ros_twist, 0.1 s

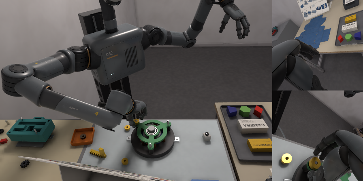R 402 -114 77, 2 1 -100, -49 87 0, 36, tips 16 20 123, 26 73 124, 6 72 124, -13 40 65. L 371 504 280, 0 0 -100, -100 0 0, 96, tips 17 13 122, 29 -106 123, 6 -107 125, -18 -107 121. Base. Camera 935 -372 663, -72 37 -58, 53 84 -12

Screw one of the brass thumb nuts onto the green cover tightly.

right_twist: {linear: {x: -0.001, y: 0.004, z: -0.005}, angular: {x: 0.00, y: 0.00, z: 1.99}}
right_gripper: {position: 0.036}
right_thumb: {thumb_x: 0.000, thumb_y: 0.000, thumb_z: 0.000}
right_index: {index_x: 0.000, index_y: 0.000, index_z: 0.000}
right_middle: {middle_x: 0.000, middle_y: 0.000, middle_z: 0.000}
right_ring: {ring_x: 0.000, ring_y: 0.000, ring_z: 0.000}
left_twist: {linear: {x: 0.000, y: 0.000, z: 0.000}, angular: {x: 0.00, y: 0.00, z: 0.00}}
left_gripper: {position: 0.096}
left_thumb: {thumb_x: 0.000, thumb_y: 0.000, thumb_z: 0.000}
left_index: {index_x: 0.000, index_y: 0.000, index_z: 0.000}
left_middle: {middle_x: 0.000, middle_y: 0.000, middle_z: 0.000}
left_ring: {ring_x: 0.000, ring_y: 0.000, ring_z: 0.000}
cmd_vel: {linear: {x: 0.000, y: 0.000}, angular: {z: 0.00}}
